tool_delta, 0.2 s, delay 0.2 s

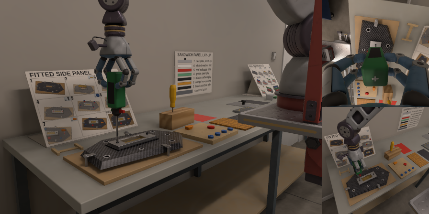R -134 86 769, 0 100 -1, -79 1 61, 36, tips 18 -26 130, 18 26 130, -18 26 131, -18 -25 130. Camera 311, 0 18 98, 100 0 0

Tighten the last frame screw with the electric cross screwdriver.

R429490471499500502485t500522486i500466477m500466477r500533477
